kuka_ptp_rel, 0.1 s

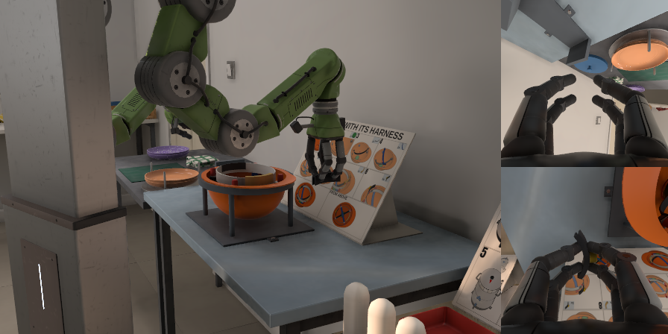R joints 10 -23 60 81 105 164 29, 429 -260 993, 1 -1 -100, 41 91 0, 4, tips 18 -10 145, 18 10 146, -18 10 146, -18 -10 146. L joints 14 -24 36 106 157 80 79, 549 317 1035, 74 19 -64, -37 91 -16, 25, tips 18 20 147, 18 -21 147, -18 -21 147, -18 21 146. Torso joints 810. Base. Camera -635 -941 1293, 74 64 -22, 65 -76 -2

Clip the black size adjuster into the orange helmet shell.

R: PTP_REL {A1 -3.93, A2 -2.01, A3 3.80, A4 -1.79, A5 0.04, A6 -0.07, A7 3.98}
R: GRIP(0.0)
